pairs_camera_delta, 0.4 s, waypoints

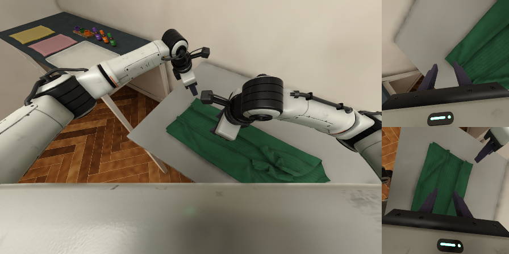R 96 -12 473, -9 14 99, 44 -88 17, 50. L 11 -189 616, 22 19 96, 30 92 -25, 51. Base. Head 0 58. Camera 1350, 0 -53 -85

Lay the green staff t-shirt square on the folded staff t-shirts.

R: position x=-68 y=-8 z=+34 rotation rx=-3.4 ry=+8.1 rz=+25.5 | L: position x=+0 y=+5 z=+14 rotation rx=-3.3 ry=-2.1 rz=-12.7 | base forward=+0 left=+0 turn_left=+0.0
